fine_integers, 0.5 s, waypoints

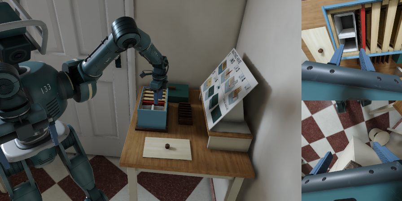R 347 -64 344, 0 0 -100, 0 100 0, 110. L 181 554 166, 0 0 -100, -37 93 0, 42. Base. Camera 844 -97 762, -62 56 -54, 66 75 1
34674,-6351,34362,-21,-31414,-8,11000,18113,55397,16581,5998,-30824,-68,4177,0,0,0

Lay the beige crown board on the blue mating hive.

34681,-6335,34363,-19,-31414,-16,11000,28368,49881,16501,-3629,-31166,-11,4176,-8,11,1
